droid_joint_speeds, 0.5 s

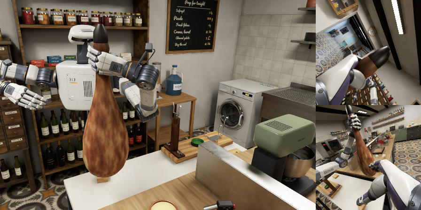R joints 135 62 -130 118 -9 34 170, 436 -89 510, -41 72 -56, 81 57 14, 96, tips 16 -12 123, 21 106 124, 4 106 125, -12 107 121, -28 104 102. L joints 72 26 -14 68 136 -79 45, 558 178 743, -67 -70 27, -74 64 -19, 0, tips 17 -43 119, 22 -57 117, 5 -37 100, -9 -32 101, -23 -38 101. Torso joints 818. Base. Camera 1395 369 841, -94 5 -34, 5 100 3

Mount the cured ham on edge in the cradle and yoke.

[0.00, 0.00, 0.00, 0.00, 0.00, 0.00, 0.00, 0.00, 0.000, 0.000, 0.000, 0.000, 0.000, 0.000, 0.000, 0.000, 0.000, 0.000, 0.000, 0.000, 0.000, 0.000, 0.000, -0.01, 0.01, 0.01, 0.01, 0.01, 0.00, 0.00, 1.00, 0.000, 0.000, 0.000, 0.000, 0.000, 0.000, 0.000, 0.000, 0.000, 0.000, 0.000, 0.000, 0.000, 0.000, 0.000, 0.000, -0.018, 0.036, -0.011]
